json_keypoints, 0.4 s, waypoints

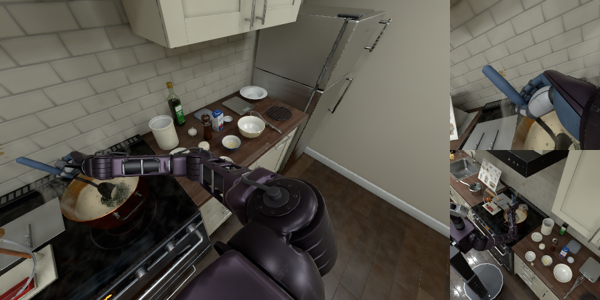R 683 44 249, 45 79 -42, 88 -46 8, 13, tips 12 25 105, 18 51 105, 3 49 105, -10 47 102, -23 47 91. Base. Camera 100 -64 651, 41 -53 -74, -79 -61 0
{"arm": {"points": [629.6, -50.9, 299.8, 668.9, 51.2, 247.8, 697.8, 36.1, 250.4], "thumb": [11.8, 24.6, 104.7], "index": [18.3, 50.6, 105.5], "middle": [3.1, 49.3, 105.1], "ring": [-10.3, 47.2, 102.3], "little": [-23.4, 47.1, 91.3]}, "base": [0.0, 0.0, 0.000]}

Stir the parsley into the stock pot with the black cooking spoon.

{"arm": {"points": [629.4, -51.3, 298.4, 674.4, 47.7, 246.8, 692.0, 38.5, 248.3], "thumb": [11.0, 46.3, 97.2], "index": [17.5, 39.8, 101.7], "middle": [3.7, 41.5, 101.3], "ring": [-9.9, 44.0, 101.2], "little": [-23.3, 47.0, 91.3]}, "base": [0.0, -0.1, 0.000]}
